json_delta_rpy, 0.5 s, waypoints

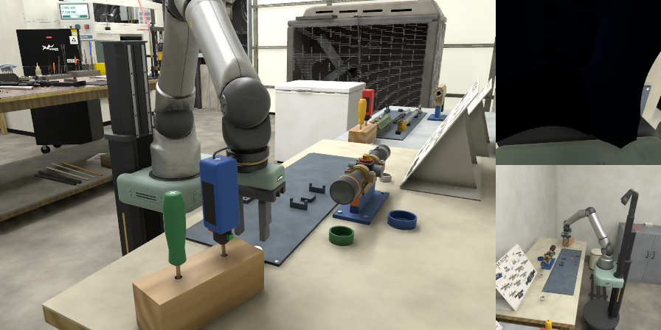R 474 -318 67, 0 6 -100, -100 -1 0, 39. Base. Camera 785 -859 378, -48 82 -30, 87 50 -2

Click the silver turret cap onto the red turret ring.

{"arm": {"position": {"x": 0.1, "y": 14.1, "z": -54.0}, "rotation": {"roll": -0.2, "pitch": -0.1, "yaw": -5.1}}}
